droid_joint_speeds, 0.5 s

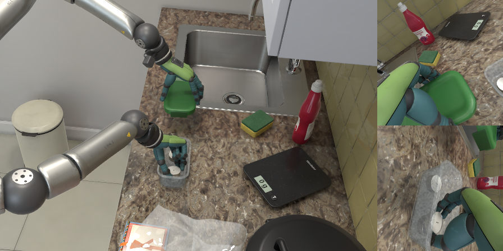R joints 81 -22 -95 43 57 -54 -2, 619 253 38, 39 -31 -86, 39 91 -16, 36, tips 15 20 125, 24 73 126, 7 69 126, -10 42 56, -22 42 51. L joints -43 115 24 92 -84 31 -150, 590 465 126, 3 -11 -99, -99 -12 -2, 93, tips 15 8 124, 21 -101 126, 4 -100 126, -12 -100 123, -28 -106 101. Camera 754 -594 1024, -9 72 -69, 98 18 6

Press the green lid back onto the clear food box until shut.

[0.00, 0.00, 0.00, 0.00, 0.00, 0.00, 0.00, 0.53, 0.000, -0.010, 0.000, 0.000, 0.008, 0.000, 0.000, 0.012, 0.000, 0.000, -0.001, 0.013, -0.001, -0.003, 0.009, 0.00, 0.00, 0.00, 0.00, 0.00, 0.00, 0.00, 0.18, 0.000, 0.000, 0.000, 0.000, 0.000, 0.000, 0.000, 0.000, 0.000, 0.000, 0.000, 0.000, 0.000, 0.000, 0.000]
